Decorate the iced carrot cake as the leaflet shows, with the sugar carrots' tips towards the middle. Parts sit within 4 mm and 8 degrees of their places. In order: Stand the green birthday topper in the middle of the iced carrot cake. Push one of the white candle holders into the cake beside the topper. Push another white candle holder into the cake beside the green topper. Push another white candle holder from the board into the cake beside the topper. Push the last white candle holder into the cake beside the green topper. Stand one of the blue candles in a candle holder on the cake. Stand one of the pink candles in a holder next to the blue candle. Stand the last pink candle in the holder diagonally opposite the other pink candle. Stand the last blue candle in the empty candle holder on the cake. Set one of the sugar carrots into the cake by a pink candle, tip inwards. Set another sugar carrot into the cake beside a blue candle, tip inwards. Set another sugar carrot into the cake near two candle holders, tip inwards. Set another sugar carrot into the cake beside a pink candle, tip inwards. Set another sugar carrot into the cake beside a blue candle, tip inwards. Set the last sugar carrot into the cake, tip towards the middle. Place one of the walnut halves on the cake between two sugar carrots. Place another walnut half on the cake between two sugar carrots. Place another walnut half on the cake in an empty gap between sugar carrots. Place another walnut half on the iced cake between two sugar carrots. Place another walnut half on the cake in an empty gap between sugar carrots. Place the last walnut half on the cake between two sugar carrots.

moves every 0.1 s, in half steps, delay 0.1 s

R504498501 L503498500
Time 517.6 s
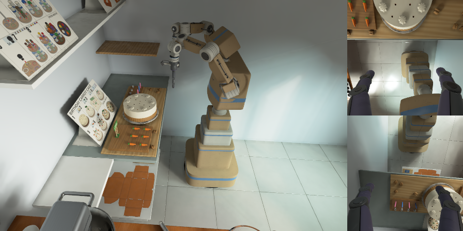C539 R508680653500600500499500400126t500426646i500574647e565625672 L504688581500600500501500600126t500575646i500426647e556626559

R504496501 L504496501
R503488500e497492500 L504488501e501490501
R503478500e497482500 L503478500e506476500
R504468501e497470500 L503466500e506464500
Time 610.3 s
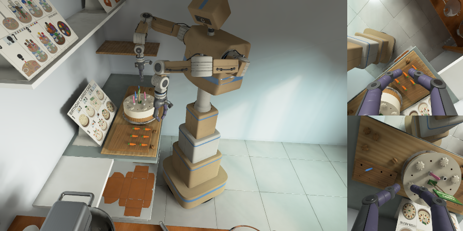C539 R443705617500600499524499403020t500482647i500518647e456613664 L486696487500600500434500425012t500515646i500486647e534607470

R470574604501522501500e524548556
R470584601501524501500e522550549
R468584600501522501500
R471578594501522501500
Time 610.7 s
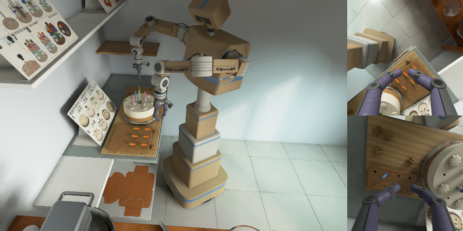C539 R435722641501600499506499400020t500482647i500518647e463625680 L486695487500600500434500425012t500515646i500486647e534607470

R475568581500518503500
R486556550500512503500
R493542524
R499522504
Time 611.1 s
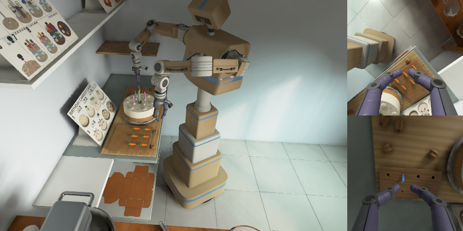C539 R431735656501600500496500400020t500482647i500518647e464630681 L486695487500600500434500425012t500515646i500486647e534607470

R501506499500500503500
hold
hold
hold
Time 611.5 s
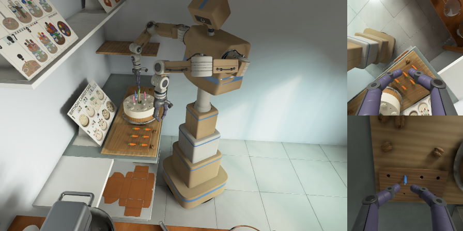C539 R430739656500600500495500400020t500482647i500518647e464632681 L486695487500600500434500425012t500515646i500486647e534607470

hold
R503494497
R501494496
hold
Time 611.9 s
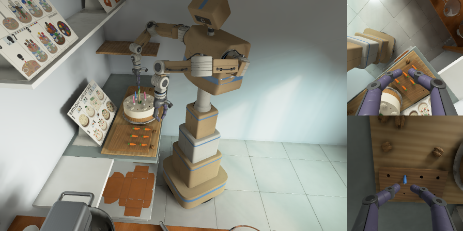C539 R430738656500600500495500400020t500482647i500518647e464631681 L486695487500600500434500425012t500515646i500486647e534607470

hold
hold
R506512500t500501499i500498500
R506526500
R506538500t500501500
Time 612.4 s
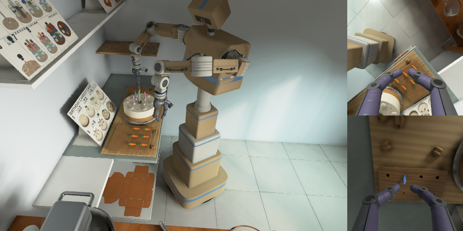C539 R430740656500600500495500400019t500482646i500518647e463633679 L486695487500600500434500425012t500515646i500486647e534607470

R503542500
R503538500t500503499i500495498
R504528498t500501500i500499500
R504514498t500504499i500495499
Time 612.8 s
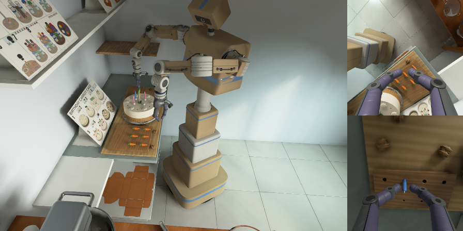C539 R430748656500600500495500400016t500483646i500516646e462637676 L486695487500600500434500425012t500515646i500486647e534607470

Rt500504499i500495499
Rt500500501i500501501
Rt500503501i500498501
Ri500497501
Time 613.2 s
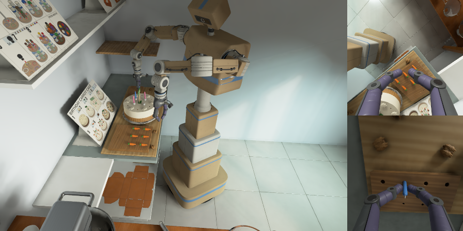C539 R431751656500600500495500400009t500487645i500512646e461638676 L486695487500600500434500425012t500515646i500486647e534607470

Rt500505500
Rt500502499i500499499
Rt500504498i500494497
Rt500504498i500493497
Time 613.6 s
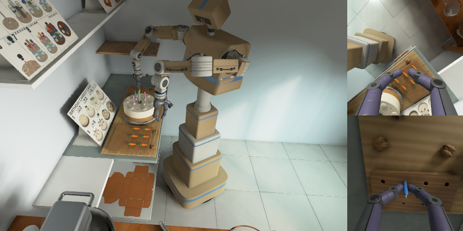C539 R431751656500600500495500400007t500489647i500512647e461638676 L486695487500600500434500425012t500515646i500486647e534607470

Rt500505498
hold
hold
R503476500t500503499i500495498
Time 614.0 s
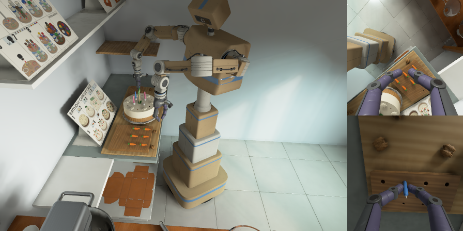C539 R431751656500600500495500400005t500489646i500511646e461638676 L486695487500600500434500425012t500515646i500486647e534607470

R506456497
R514440486500502500500i500496499
R526434470501504499500t500502499
R543426447501508499500i500497499
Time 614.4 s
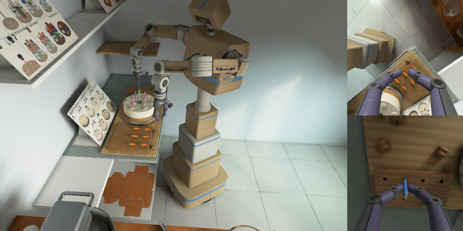C539 R431744655500600500495500400006t500489646i500511646e463634679 L486695487500600500434500425012t500515646i500486647e534607470

R556420427501510499500
R563418416500510500500
R565418418500510500500
R565418418500510497500
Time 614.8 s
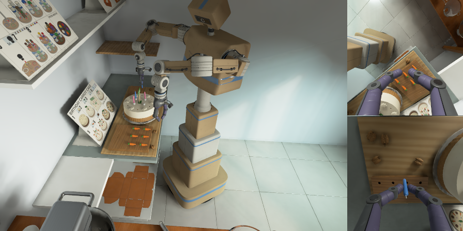C539 R441728642499600500489500401006t500489646i500511647e464629681 L486695487500600500434500425012t500515646i500486647e534607470

R564420415500510497500e468464447 Le496500504
R563426405501510499500e459450422
R557438397501510499500e457440395
R543456383500510497500e460446374
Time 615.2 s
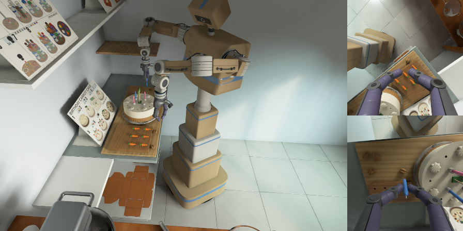C539 R453713624499600500482500402006t500489646i500511647e458621672 L486695487500600500434500425012t500515646i500486647e534607470

R531474375500510497500e467464366
R520488372500510497500e480484362
R517496369499510499500
R512500368499510499500
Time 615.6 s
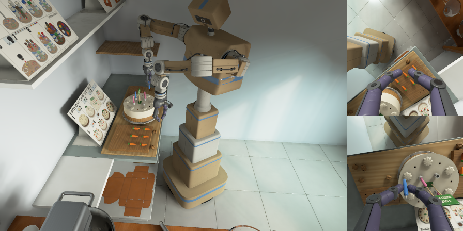C539 R459707600500600501475501403006t500489646i500511647e451613646 L486696487500600500434500425012t500515646i500486647e534607470

R501508380497510500500
R474526417499506501500
R448546456
R456548488
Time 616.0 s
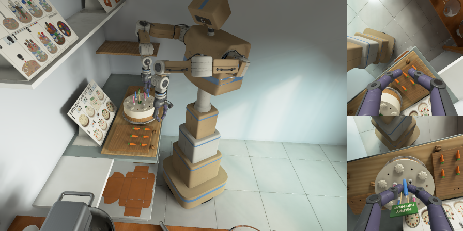C539 R456711575500600501469501405006t500489646i500511647e452618621 L486696486500600500434500425012t500515646i500486647e534607470

R475542501
R493522504
hold
R503498503
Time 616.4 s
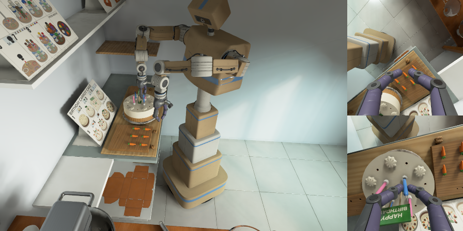C539 R451718574500600501469501405006t500489646i500511647e452622620 L486695487500600500434500425012t500515646i500486647e534607470

hold
hold
hold
R502498504
R503498506
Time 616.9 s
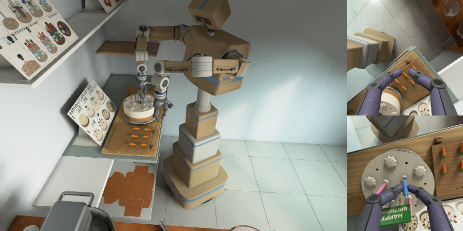C539 R451718574500600500469500405006t500489646i500511647e452622621 L486695487500600500434500425012t500515646i500486647e534607470

hold
hold
hold
Rt500503499i500495498
Rt500506498i500490496
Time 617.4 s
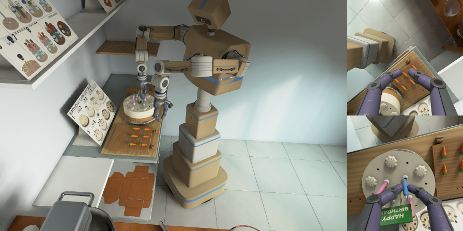C539 R451718574500600500469500405006t500489646i500511647e452622621 L486695487500600500434500425012t500515646i500486647e534607470

hold
Rt500507497
hold
hold
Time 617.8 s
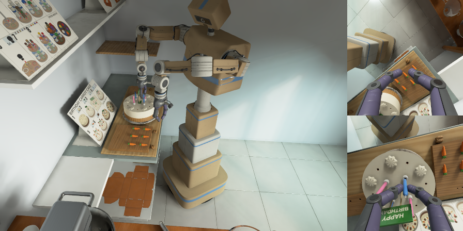C539 R451718574500600500469500405005t500489646i500510646e452622621 L486695487500600500434500425012t500515646i500486647e534607470

R501500501
R503504500
R503506500
R503504500
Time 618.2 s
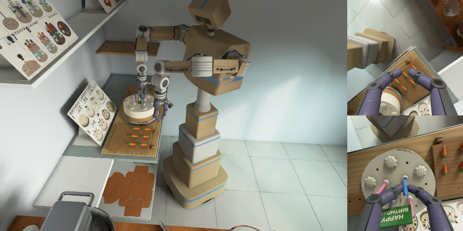C539 R451719574500600500469500405005t500489646i500510646e452622621 L486695487500600500434500425012t500515646i500486647e534607470

R501504501
R501504501
R501504501
R501506501
